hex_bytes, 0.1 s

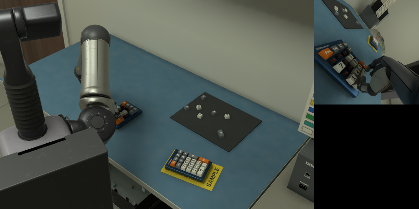R -167 952 1118, 11 99 -9, 73 -14 -67, 8, tips 14 24 90, 15 53 91, 5 36 61, -8 34 55. Base. Camera 1787, 1 62 78, 100 -1 0

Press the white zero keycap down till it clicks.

8037F483A800800800E6980080080080480E808800800800800800800800800800
